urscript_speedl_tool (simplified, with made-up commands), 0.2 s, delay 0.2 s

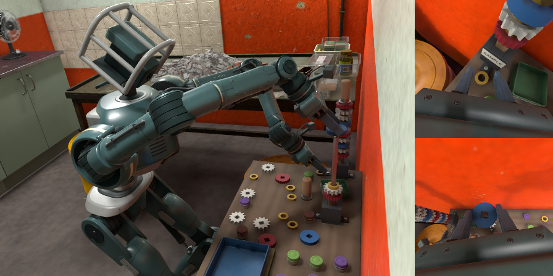R 287 431 824, 65 75 -11, -16 0 -99, 48. L 320 706 1058, 67 74 3, 6 -2 -100, 42. Base. Camera 741, -5 46 89, 99 12 0

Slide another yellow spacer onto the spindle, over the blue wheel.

right: speedl(in_tool([-0.065, 0.002, 0.073, 0.00, 0.00, 0.00]), a=5)
right: rq_move(157)
left: speedl(in_tool([-0.011, -0.001, 0.012, 0.00, 0.00, 0.00]), a=5)
left: rq_move(200)
set_base([0.000, 0.000, 0.00])
